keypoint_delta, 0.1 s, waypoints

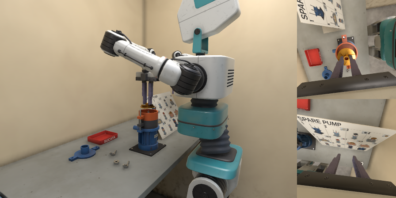R 198 167 1362, 0 100 0, 52 0 85, 50. L -5 185 1032, 0 100 0, 84 0 -54, 23. Base. Camera 457, 0 16 99, 100 -1 0

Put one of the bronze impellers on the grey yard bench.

R501500500500499499500499499 L480480460481500512519500488 B500500500
